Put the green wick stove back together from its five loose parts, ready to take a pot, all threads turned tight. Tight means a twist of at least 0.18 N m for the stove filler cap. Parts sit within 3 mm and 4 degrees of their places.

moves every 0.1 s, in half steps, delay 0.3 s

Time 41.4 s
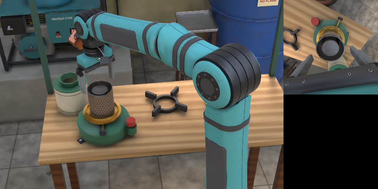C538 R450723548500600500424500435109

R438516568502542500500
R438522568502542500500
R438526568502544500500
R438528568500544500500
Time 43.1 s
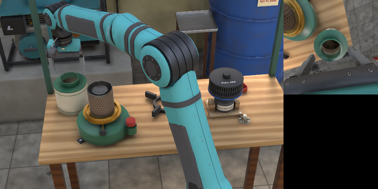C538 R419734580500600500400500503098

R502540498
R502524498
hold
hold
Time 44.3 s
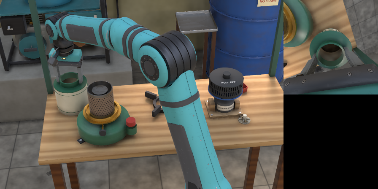C538 R419744580500600500401500513075

hold
R502498500
hold
hold
R502470500
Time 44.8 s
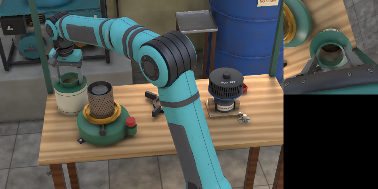C538 R419744580500600500401500513075

R502440498
R502400498
R504378496
R504366496
R506366494
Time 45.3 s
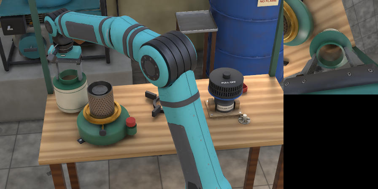C538 R419739580501600500401501513075

R513368489
R519370481
R532376468
R545386453
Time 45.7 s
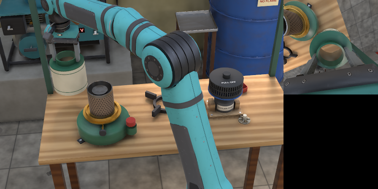C538 R420717580500600500401500513075

R560408436
R573432422
R581462413
R588484407
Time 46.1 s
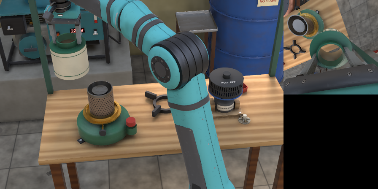C538 R425696574500600500401500513075

R588500405
R586508407
R571514424
R554516443
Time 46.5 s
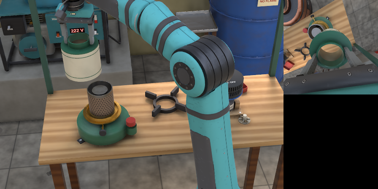C538 R439690559500600500401500513075

R530512470
hold
hold
hold
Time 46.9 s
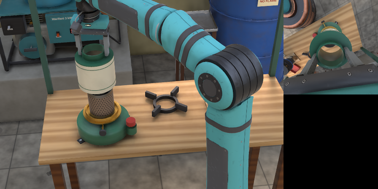C538 R451693546500600500401500513075

hold
R502516498
R502540498
R502572498
R502590498
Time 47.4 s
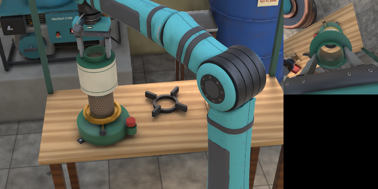C538 R451694546500600500401500513075

R502596498
R502590498
R502570498
R502548498
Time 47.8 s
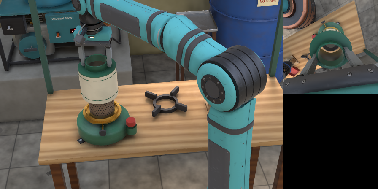C538 R451705546500600500401500513075

R502532498
R502522498
R502512498
hold
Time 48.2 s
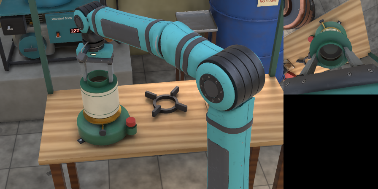C538 R451719546500600500401500513075

hold
hold
R500498500500500500522
hold
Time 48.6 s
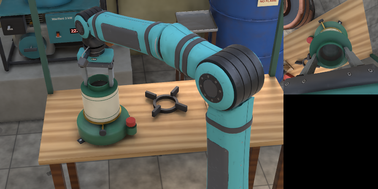C538 R452723546500600500401500513075

hold
hold
R502498498
hold
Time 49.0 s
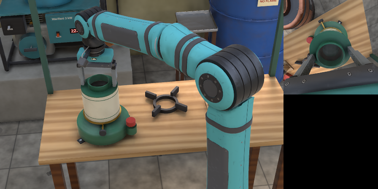C538 R451723546500600500401500513097

hold
R504472498
R512446503500498500500
R533428514500494500500
R556434527500492500513
R586456543500490500500
R605480554500488500500
